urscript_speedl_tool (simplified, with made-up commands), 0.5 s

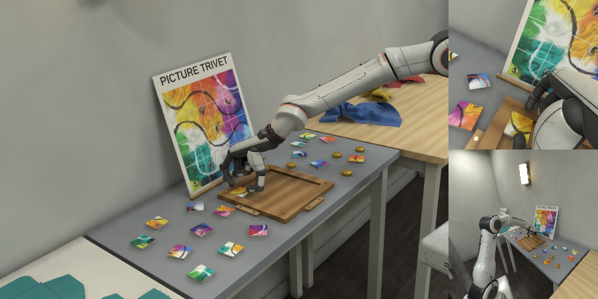R -8 687 1280, -19 97 -18, -74 -2 67, 30, tips 23 33 155, 23 104 159, 9 64 89, -14 61 80, -31 60 72. Base. Camera 1528, -3 40 92, 100 8 0

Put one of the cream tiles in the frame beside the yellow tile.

speedl(in_tool([-0.183, 0.037, -0.088, -0.02, 0.00, 0.05]), a=5)
rq_move(200)
set_thumb([0.000, 0.000, 0.000])
set_index([0.000, -0.004, -0.003])
set_middle([0.000, -0.004, 0.028])
set_ring([0.001, -0.005, 0.020])
set_little([0.001, -0.008, 0.015])
set_base([0.000, 0.000, 0.000])
